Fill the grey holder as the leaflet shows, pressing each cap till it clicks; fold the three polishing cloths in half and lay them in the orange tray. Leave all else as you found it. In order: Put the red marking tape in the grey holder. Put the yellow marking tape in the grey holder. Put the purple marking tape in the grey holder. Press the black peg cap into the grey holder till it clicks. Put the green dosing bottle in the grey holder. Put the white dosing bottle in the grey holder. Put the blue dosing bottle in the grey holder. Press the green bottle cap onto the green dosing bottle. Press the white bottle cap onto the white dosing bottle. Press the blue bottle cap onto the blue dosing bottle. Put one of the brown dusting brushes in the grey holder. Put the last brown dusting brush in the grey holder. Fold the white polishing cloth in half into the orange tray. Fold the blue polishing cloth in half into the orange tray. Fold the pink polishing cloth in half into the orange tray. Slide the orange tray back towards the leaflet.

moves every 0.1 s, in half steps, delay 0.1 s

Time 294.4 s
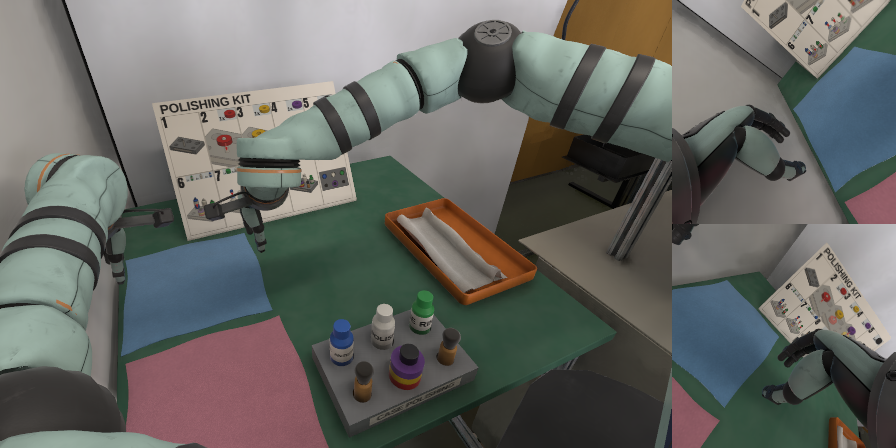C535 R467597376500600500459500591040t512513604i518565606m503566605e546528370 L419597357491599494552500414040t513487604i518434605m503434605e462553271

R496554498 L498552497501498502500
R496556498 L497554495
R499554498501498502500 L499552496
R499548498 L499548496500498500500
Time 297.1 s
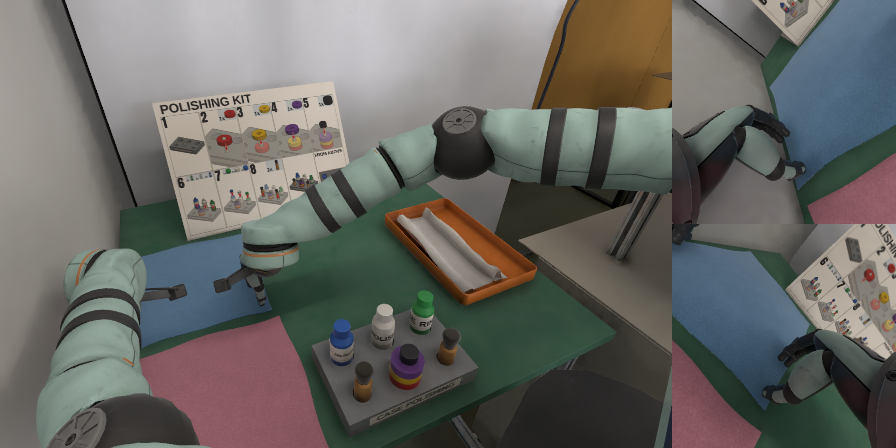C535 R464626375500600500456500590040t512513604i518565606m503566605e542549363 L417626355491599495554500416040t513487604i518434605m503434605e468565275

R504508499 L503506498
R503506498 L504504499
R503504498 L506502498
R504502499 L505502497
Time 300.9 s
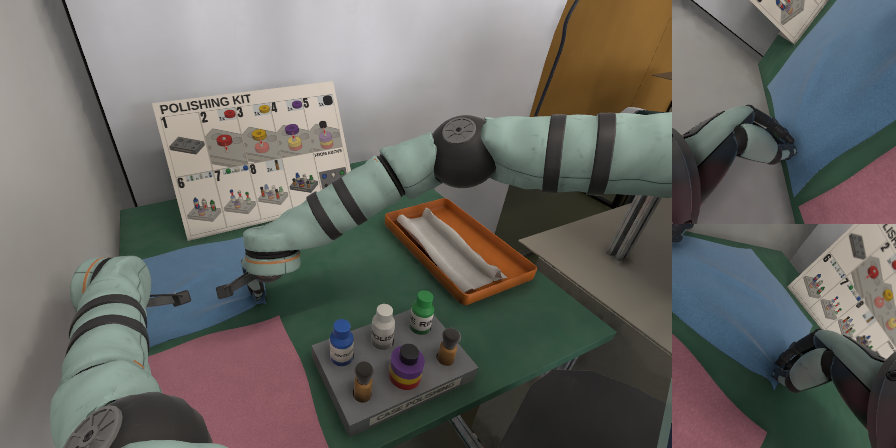C535 R464628375500600500456500590000t514538602i518549605m503545605e542550362 L417628355491599495554501416000t514462604i518450606m504463605e469566276

Rt500512495m501494498 Lt499497500i500506500
Ri499488496 Li500507500
Rm501494497 Li500508499
Ri500488495 Li500510498
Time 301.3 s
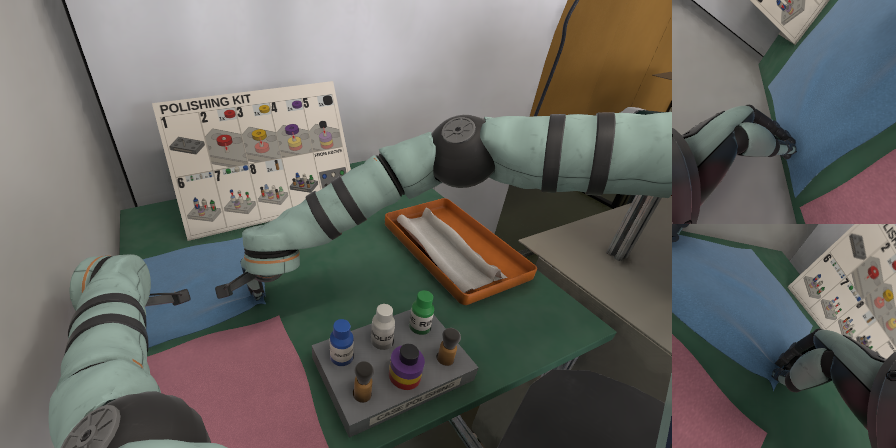C535 R464628375500600500456500590000t514537602i517549605m504545605e542550362 L417628355491599495554501416000t514461605i518452607m504462605e469566276

Rt501513494m500494497 Lt499494498m500502499
Ri500488495 Lt500486495i499513495m500504498
Lt502478491i498517493m501506497
Lt502478490i497518492m501506496
hold
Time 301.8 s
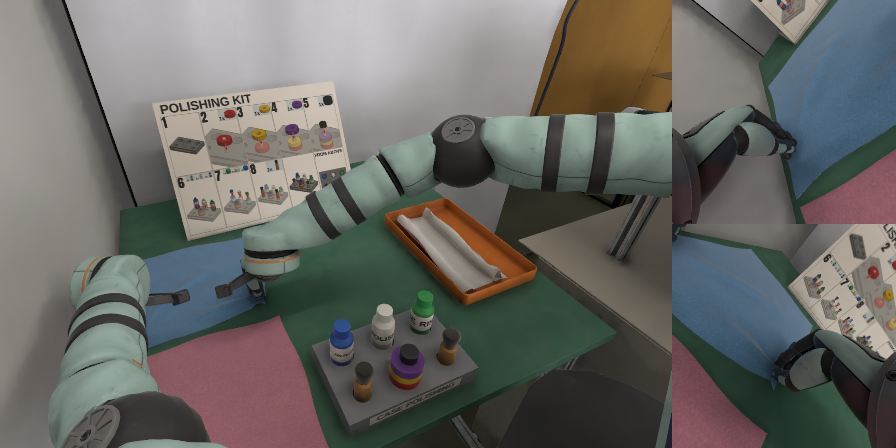C535 R464628375500600500456500590000t515537602i518549605m503544605e542550362 L417628355491599495554501416000t513459604i516454606m504464605e469566276

hold
hold
Li497516493m501503498
hold
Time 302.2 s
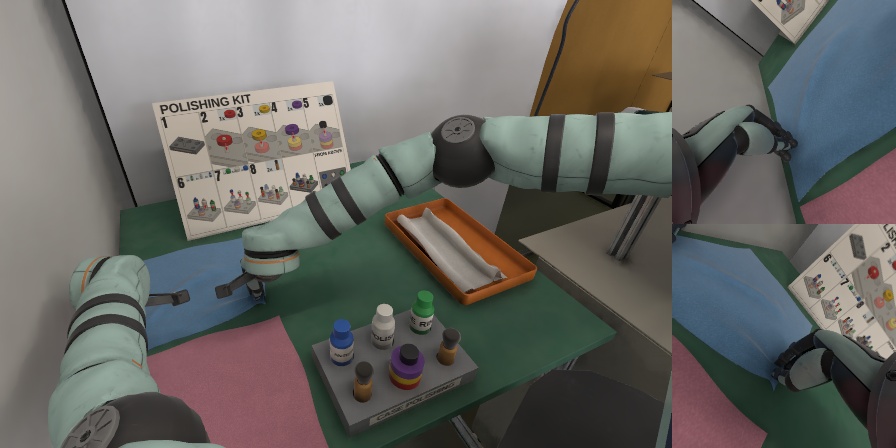C535 R464628375500600500456500590000t515537602i518549605m503544605e542550362 L417628355491599495554501416000t511452602i519457606m504467602e469566276

Lt504486493
Lm500501500
hold
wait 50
L502494496
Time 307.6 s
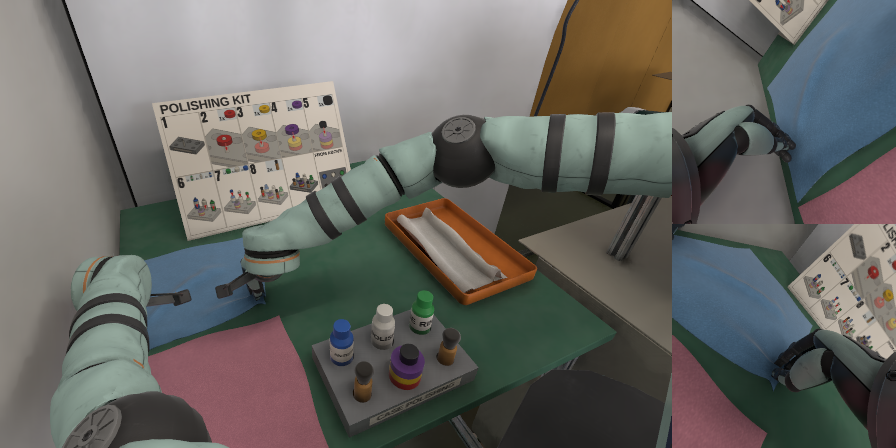C535 R464628375500600500456500590000t515537602i518549605m503544605e542550362 L417628355491599495554500416000t510453602i516457606m504468602e469566276

L502490496
L505486497501500502500
L508484497
L508490497503502500500
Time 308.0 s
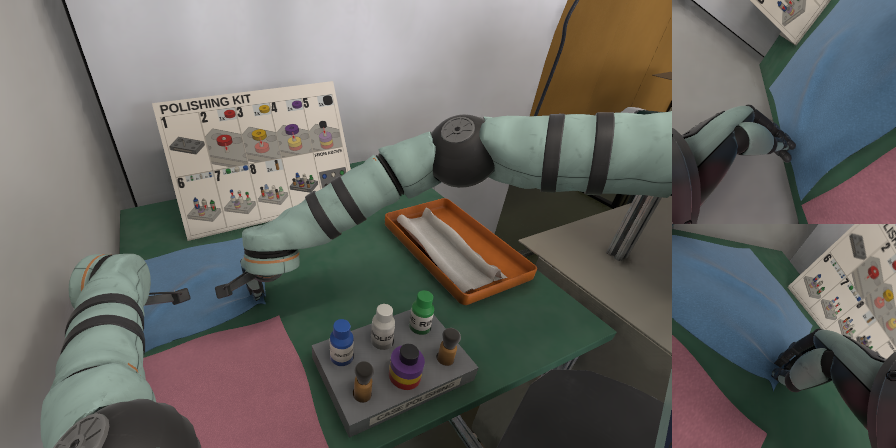C535 R464628375500600500456500590000t515537602i518549605m503544605e542550362 L417626355490599495554501416000t510453602i516457606m504468602e468566274

hold
L503496498500500500500t503510503i502501500m499490504
Lt502511502i503501500m499490503
Lt501511501i503501500m498490503
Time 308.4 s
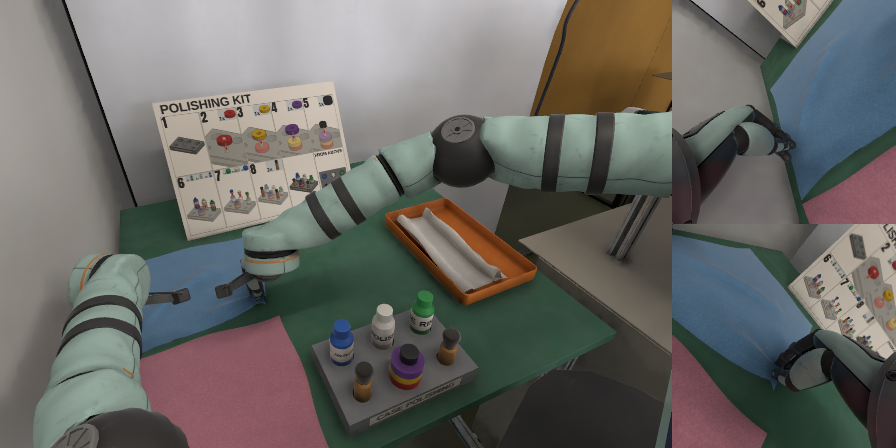C535 R464628375500600500456500590000t515537602i518549605m503544605e542550362 L417626355490599496554502416000t512454601i519456606m504467601e467566273

Lt500509501
L506494498t499512502i501498501m498488505
L509492496503502500500t499521503i501489502m497480506
L511494495504504502500t498531503i501479503m497471506
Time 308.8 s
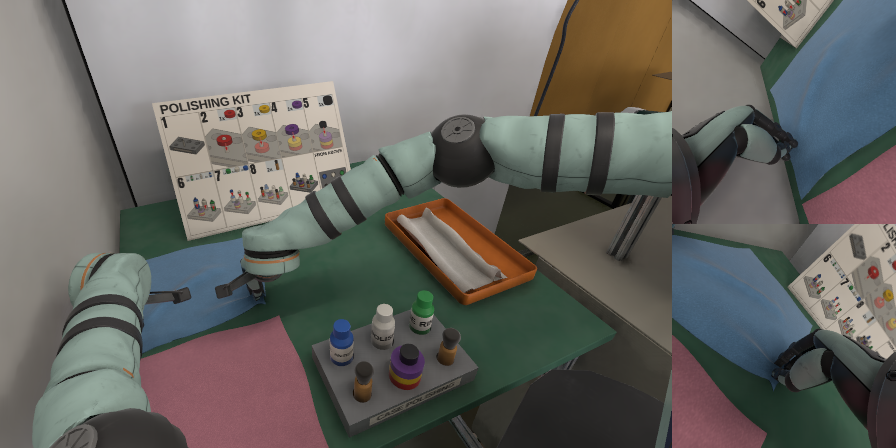C535 R464628375500600500456500590000t515537602i518549605m503544605e542550362 L418625355490599497553503415000t513462601i520453607m503460602e467566272

L510496493506506501500t498528502i500477501m497471505
L508496494t499520500i500484500m500482500
L507498495i499490499m501491500
Lt501505501i499493499
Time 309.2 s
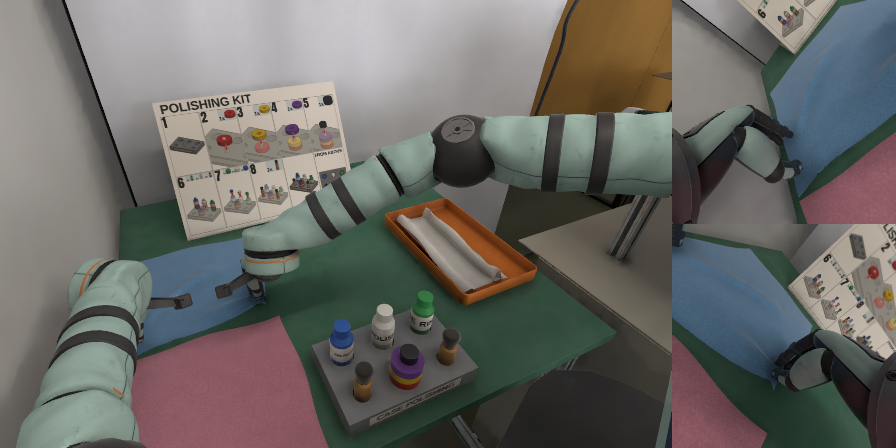C535 R464628375500600500456500590000t515537602i518549605m503544605e542550362 L419625354489599499551505414040t511488603i520436609m502434605e465567269

L503498498i499494498m501498500
L503500498i499495498
L503502498m501500500
L502502499i500501498
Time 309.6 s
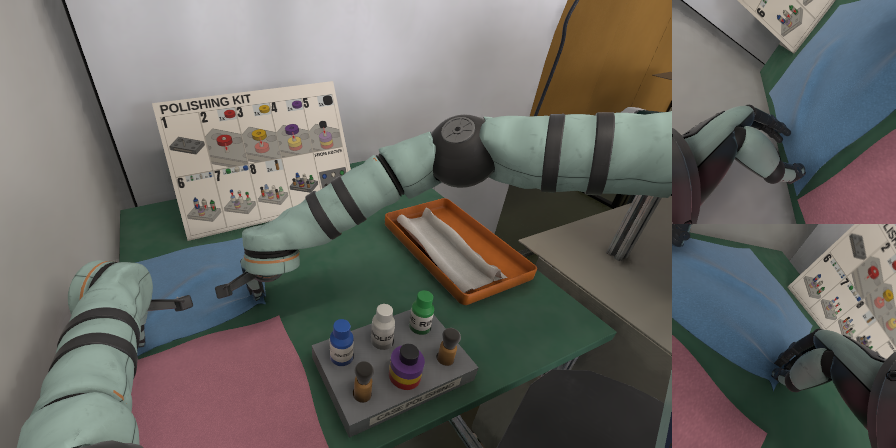C535 R464628375500600500456500590000t515537602i518549605m503544605e542550362 L419626354490599499551505414044t512489603i518431607m503433605e466567268

L503504500t501499501i499502498
L504504499
L504504499
L503504498
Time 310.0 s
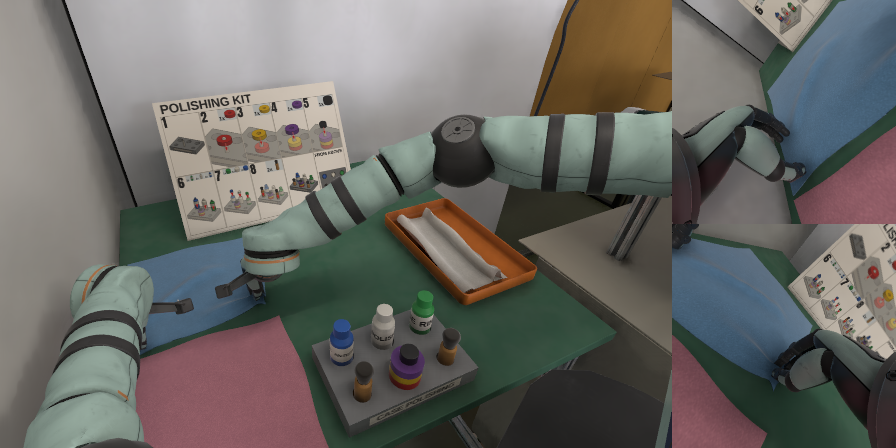C535 R464628375500600500456500590000t515537602i518549605m503544605e542550362 L419628354490599499551505414042t512488604i518433605m503433605e466568269

L503506498
hold
L503508498
Lt502500500
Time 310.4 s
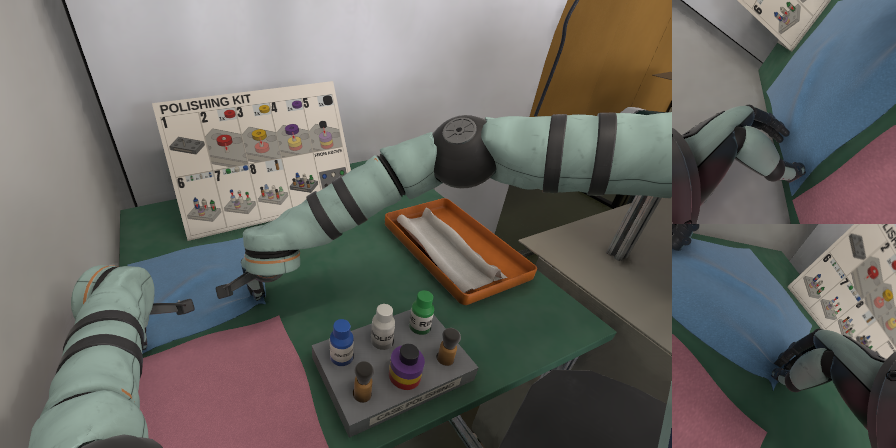C535 R464628375500600500456500590000t515537602i518549605m503544605e542550362 L419628354490599499551504414042t511488604i517433605m503433605e467568270

hold
L502508499
Lt503500501
Lt503500501
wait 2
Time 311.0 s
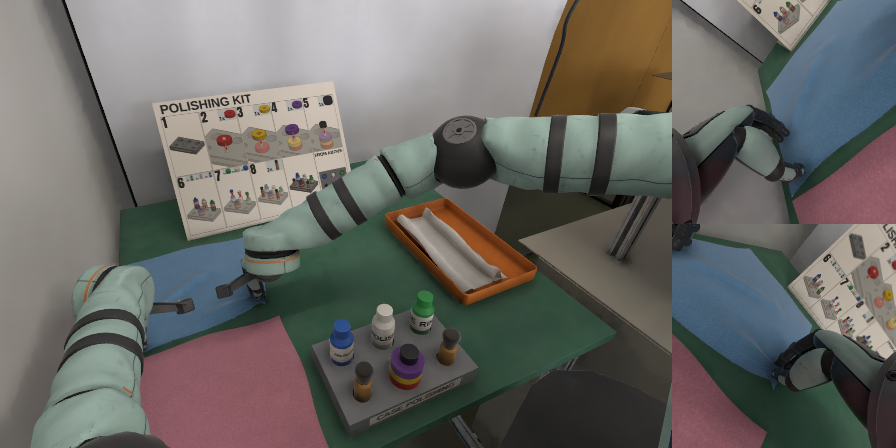C535 R464628375500600500456500590000t515537602i518549605m503544605e542551362 L419628354490599499551504414042t511488604i517433605m503433605e467568270

Lt502494500i500506500m500506500
Lt502489500i500511500m500511500
Lt502494500i500503500m500501500
L500508497t503484498i500506499m500502499
Lt503476494i500510497m500504498
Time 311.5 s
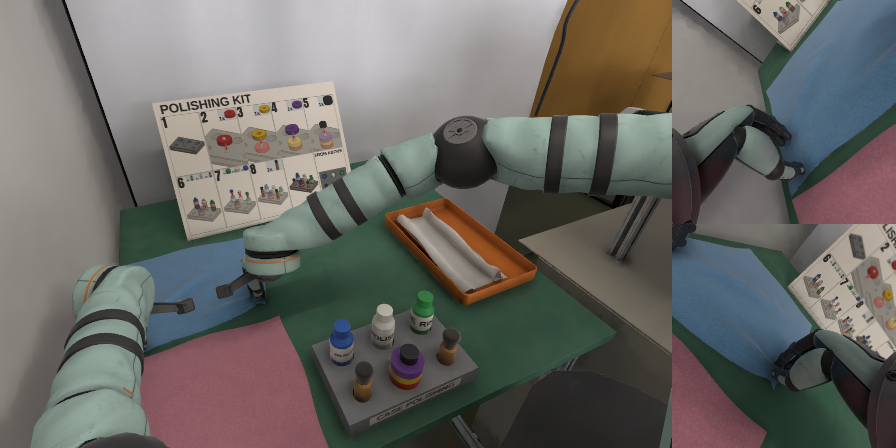C535 R464628375500600500456500590000t515537602i518549605m503544605e542551362 L419628354490599498551504414033t511486604i517442605m503439605e467568270

Lt503476494i500511497
Lt503478495m500505499
Lt503486496i500505499m500505499
hold
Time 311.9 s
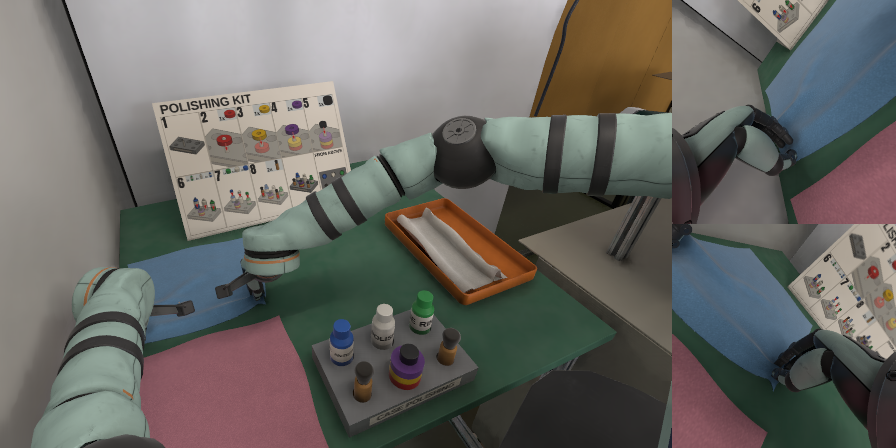C535 R464628375500600500456500590000t515537602i518549605m503544605e542550362 L419629354490599499551504414007t512468601i518451602m503445603e467568270

Lt502492498i500504500m500504500
Lt501496500
Lt500501502i500501501
Lt500503502i500499501m500500501
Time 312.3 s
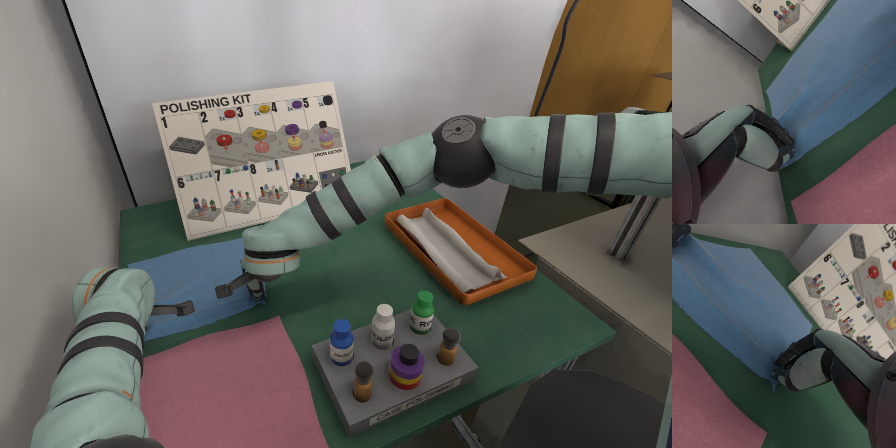C535 R464628375500600500456500590000t515537602i518549605m503544605e542550362 L419629354489599500551505414000t514463601i517453603m503449603e467568270

Lt500504502
Lt499506502i500497501m500500501
Li500497502
L503498498t499507502i500495502m500498501
L503492498t499513503i500490502m500493501
L502486499t499517503i500485502m500489501
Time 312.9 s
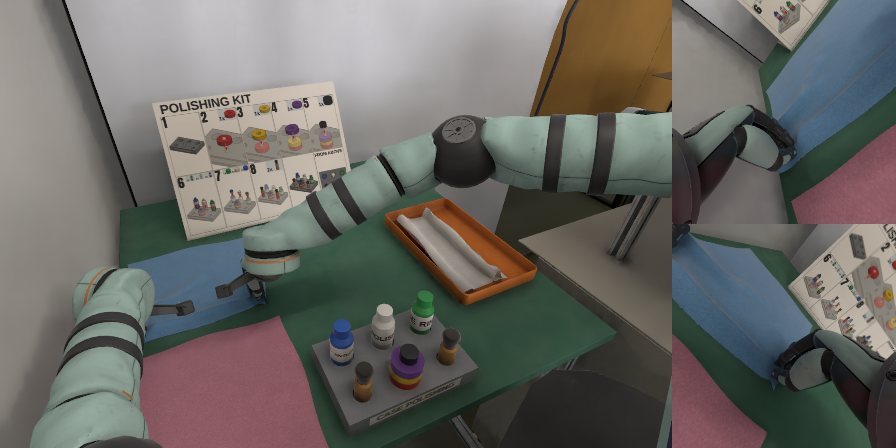C535 R464628375500600500456500590000t515537602i518549605m503544605e542550362 L419628354490599499551505414009t513470603i517449604m503447605e466568269

L503480500t500515502i500487501m500490501
L502478503500502500500m500494500
L503482508499504498500
L501488509498504497500
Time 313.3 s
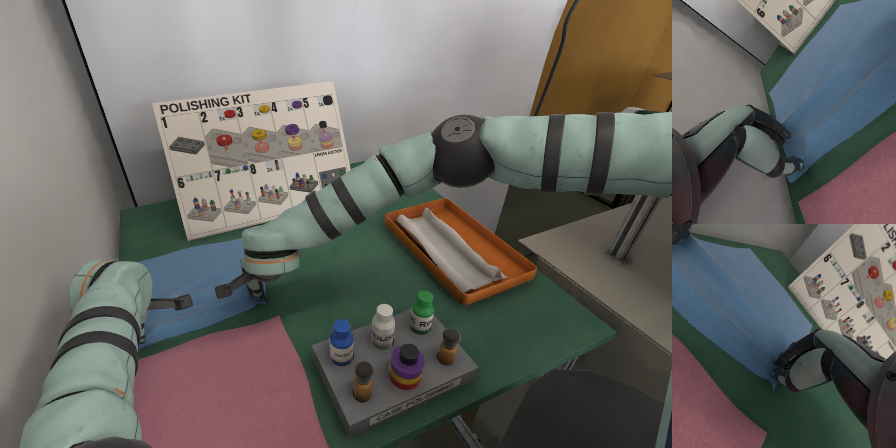C535 R464628375500600500456500590000t515537602i518549605m503544605e542550362 L419625355490599499550505413034t513484605i517437605m503437605e466567270

L500492507496504498500
L501494504
L502496503500502500500
hold
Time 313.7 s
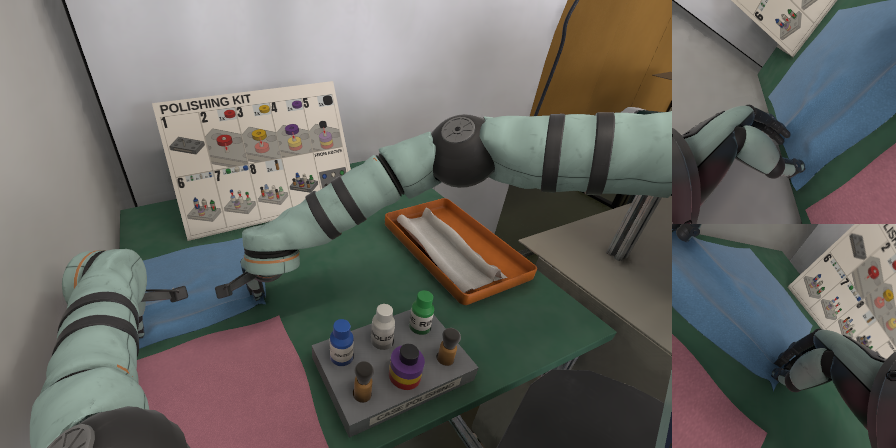C535 R464628375500600500456500590000t515537602i518549605m503544605e542550362 L418624356491600498548502412035t513484605i517436605m503437605e468565274

hold
hold
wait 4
L508500497502500496500t500502500i500499500m500498500
L512502496504500495500
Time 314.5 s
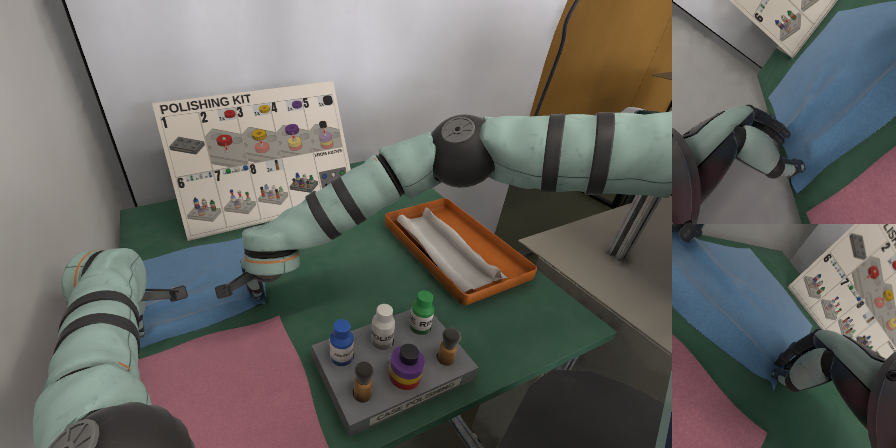C535 R464628375500600500456500590000t515537602i518549605m503544605e542550362 L418624357492600498547502412035t513485605i517436605m503437605e468566274

L514504495502500496500
L512508496
L509510499
L506510498
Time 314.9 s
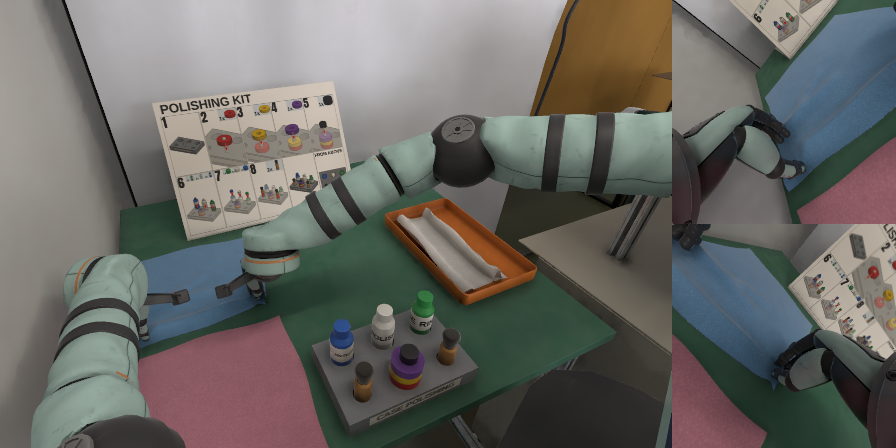C535 R464628375500600500456500590000t515537602i518549605m503544605e542550362 L420627356494600499547502412038t513486605i517435605m503435605e468567273

L503508498
L502506499
L503508498
L503510498t500500499
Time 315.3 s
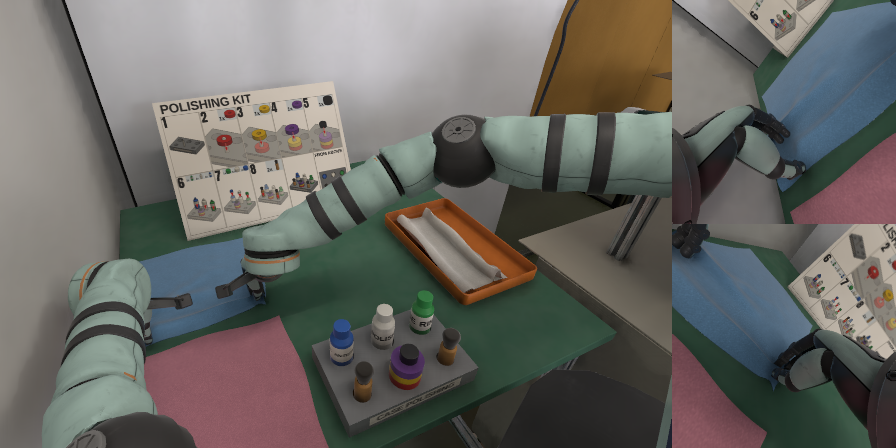C535 R464628375500600500456500590000t515537602i518549605m503544605e542550362 L420628356494600499547502412039t513487605i517435605m503435605e469568274

hold
hold
hold
Lt501495501i500505500m500505500
hold
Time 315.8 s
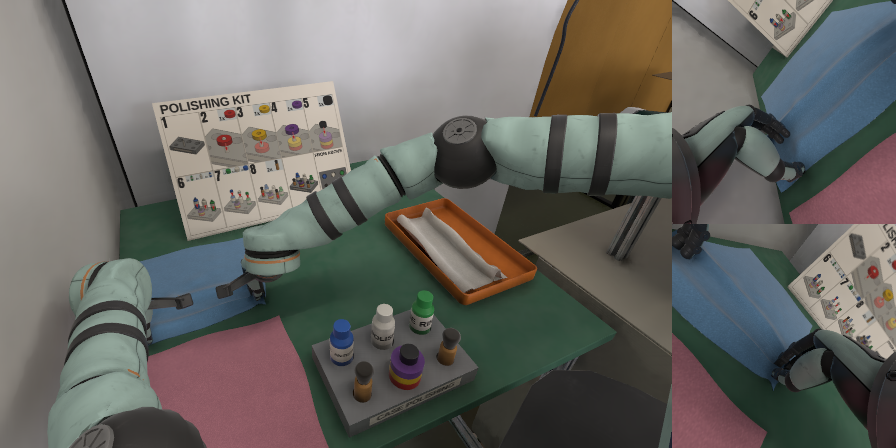C535 R464628375500600500456500590000t515537602i518549605m503544605e542551362 L420628357494600499547502412039t512487604i517436605m503436605e469568274

Lm500505500
Li500506500m500505500
Lt500495500i500506500m500505500
Lt500494500i500506500m500505500
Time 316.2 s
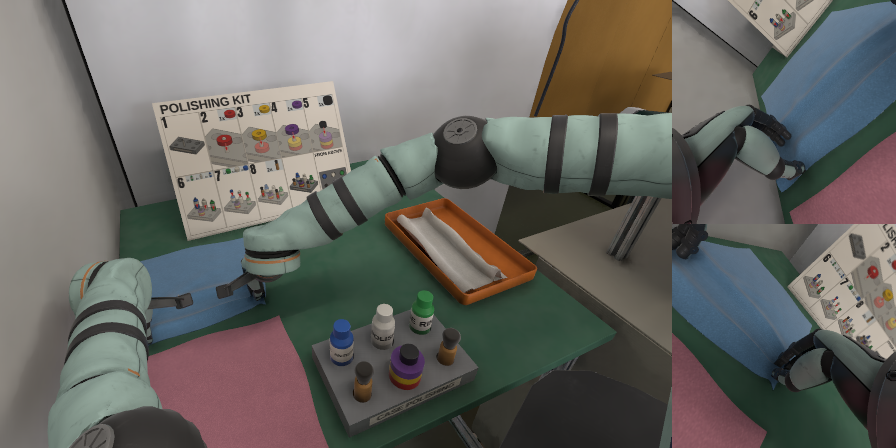C535 R464628375500600500456500590000t515537602i518549605m503544605e542551362 L420628356495600499547502412032t512486605i517441606m503442605e469567275

Lt501497500i500507500m500505500
Lt501498500i500504499m500505500
Li501503499m500505500
Lm500505500
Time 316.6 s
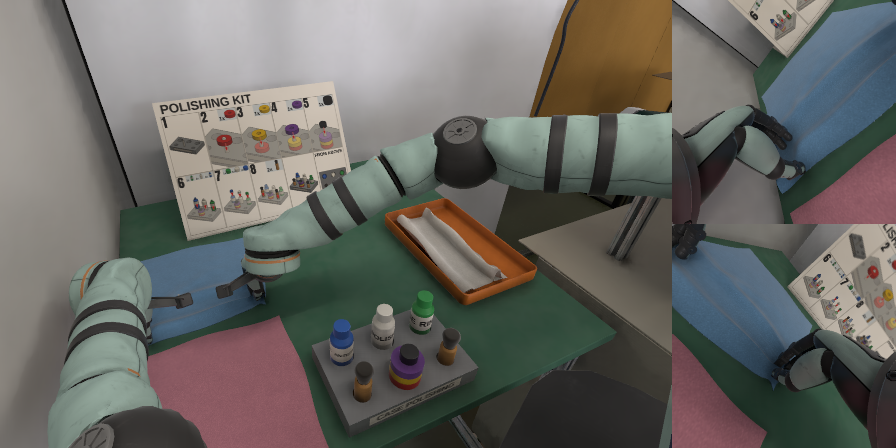C535 R464628375500600500456500590000t515537602i518549605m503544605e542551362 L420628357494600499548502412028t512487605i517443606m503449605e469568274

Lm500505500
Lm500505500
Lm500506500
Lm500506500
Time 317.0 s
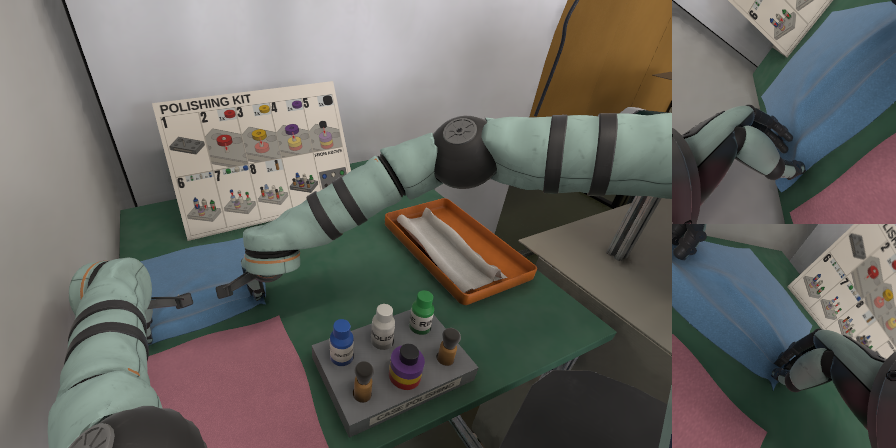C535 R464628375500600500456500590000t515537602i518549605m503544605e542551362 L420628357495600499548502412024t512486605i518444606m503455606e469567275

Lm500506500
Lt501496500
Lt501487499i499506499m501504498
Lt502479496i499511497m501506496
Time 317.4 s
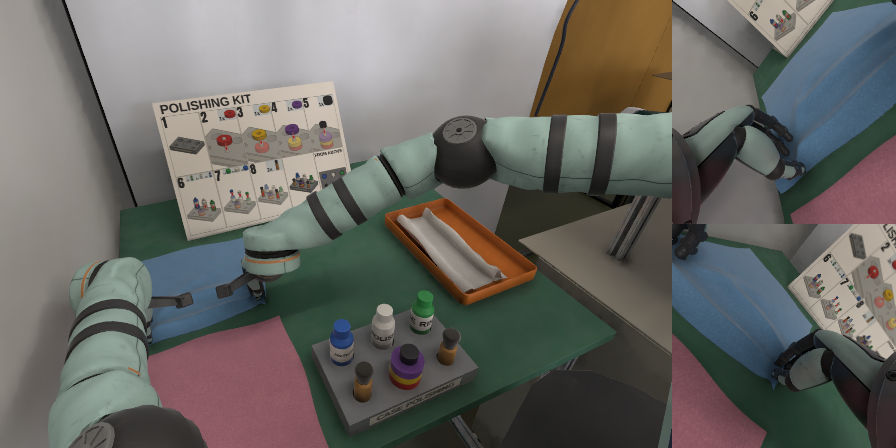C535 R464628375500600500456500590000t515537602i518549605m503544605e542550362 L420628357494600499547502412020t512486605i518448605m503459606e469567275

Lt503473493i499514495m501508495
Lt502474493m501506497
Lt502479494i500506498m500504499
Lm500504499
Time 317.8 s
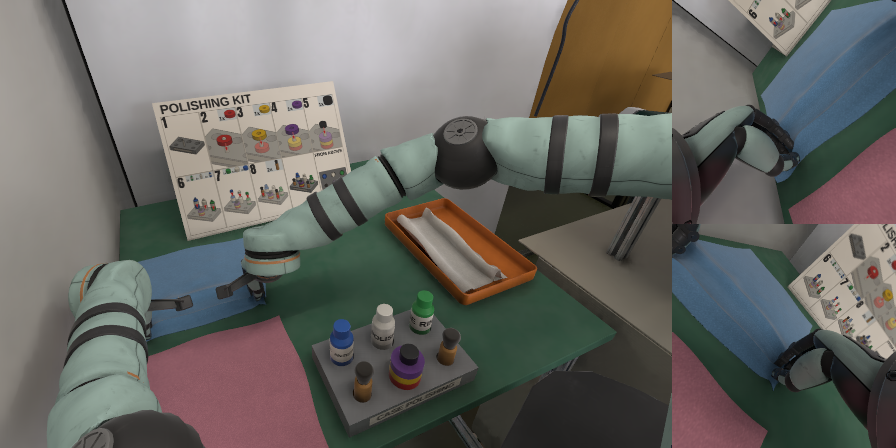C535 R464628375500600500456500590000t515537602i518549605m503544605e542551362 L420628356494600499547502412000t513474603i517459601m503464603e469568274

Lt502484495m500505498
Lt502483494i500504499
R501500502 Li500505499
Lm500505498
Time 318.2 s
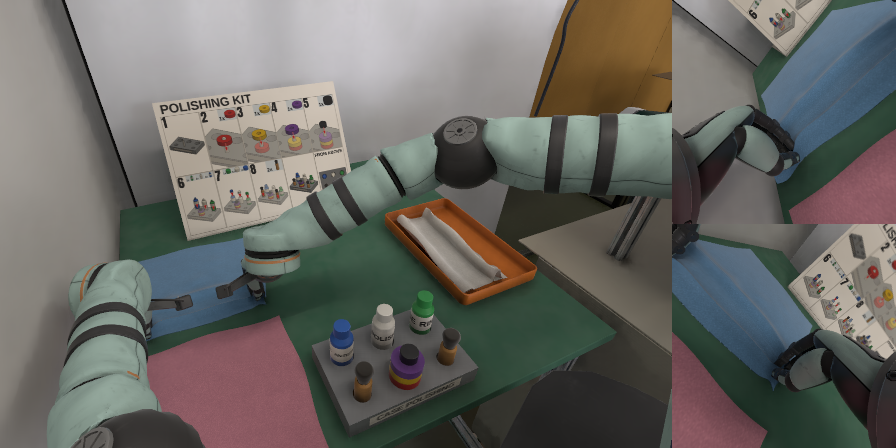C535 R464628375500600500456500590000t515537602i518549605m503544605e542551362 L420628356494600499547502412000t513474603i518460602m505464604e469568274

Lt502482495
Lt502482494
Lt502481494i499504498
L503506500i499505498
L503504500
R501498502 L503502500
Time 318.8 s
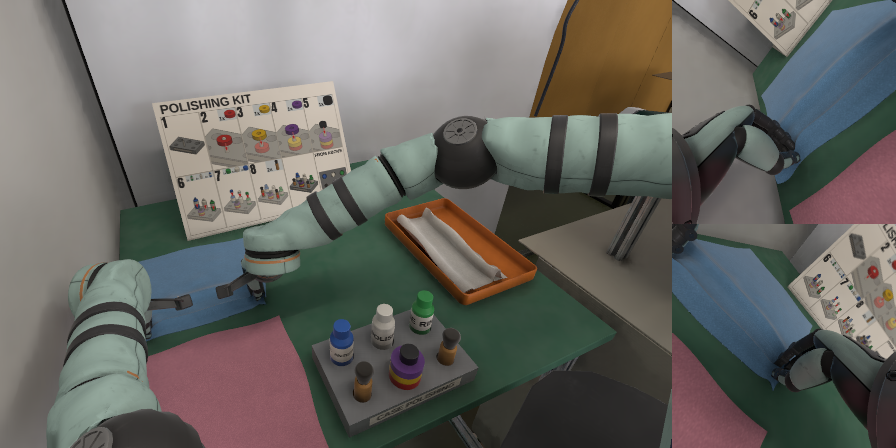C535 R464628375500600500456500590000t515537602i518549605m503544605e542551362 L420628356494600499547502412000t513473604i517460602m505464605e469568274

L503498500
R501496502 L503496500t502481493
R503494500 L504494499
R504490499 L504490499
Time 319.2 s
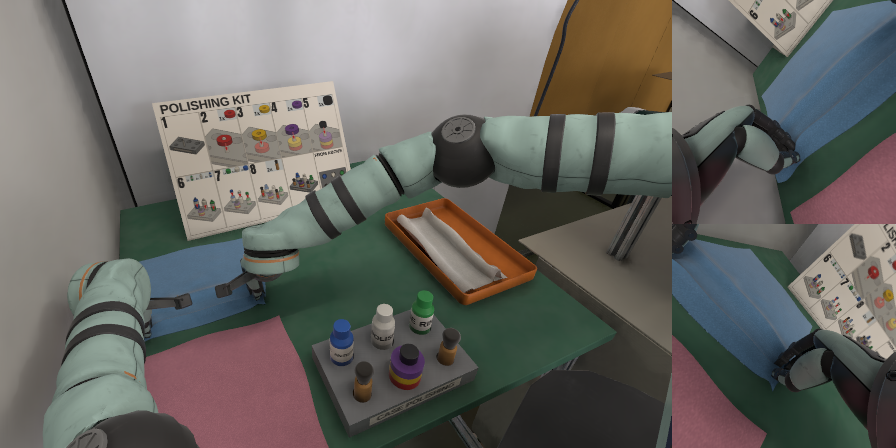C535 R464627375500600500456500590000t515537602i518549605m503544605e542550362 L420628356495600499547502412000t513473604i517460603m505463605e468568273

R504486499 L505484497
R504484499 L505482497i499506497
R503482498 L505482497
R503482498 L504480499
